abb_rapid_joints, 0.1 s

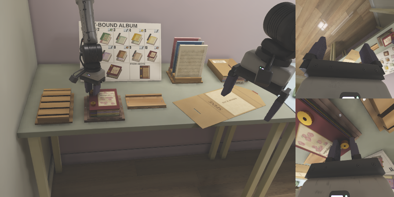R joints 12 59 -78 85 41 -35 -133, 221 -430 73, 0 -1 -100, 2 -100 1, 28. L joints 39 39 -52 110 55 -92 -139, 473 183 389, 9 -14 -99, -24 -96 12, 94. Torso joints 759. Base. Camera 1021 177 693, -77 -33 -54, -45 89 9
T_ROB_R: MoveAbsJ [12.4,59.1,-78.3,85.1,41.2,-35.5,-133.0], vmax, fine, tool0;
T_ROB_R: g_MoveTo 28.4;
T_ROB_L: MoveAbsJ [39.0,39.4,-52.4,110.1,55.3,-91.9,-139.2], vmax, fine, tool0;
T_ROB_L: g_MoveTo 94.0;
Set_torso [759.1];
Set_base [0.0,0.0,0.0];

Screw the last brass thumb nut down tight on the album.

T_ROB_R: MoveAbsJ [18.2,59.6,-87.0,85.1,40.2,-33.2,-156.6], vmax, fine, tool0;
T_ROB_R: g_MoveTo 16.4;
